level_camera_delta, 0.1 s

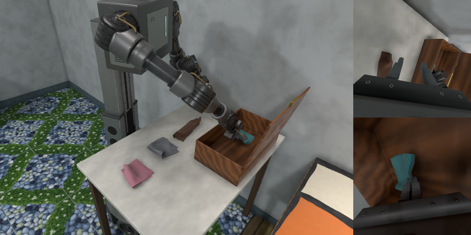R 365 784 969, 45 78 43, -53 63 -57, 3. L 194 641 1150, 53 84 -9, 69 -49 -54, 45. Base. Camera 822, 2 57 82, 100 -4 0

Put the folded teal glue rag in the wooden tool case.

R498500496500500500516 L500500500 B500500500
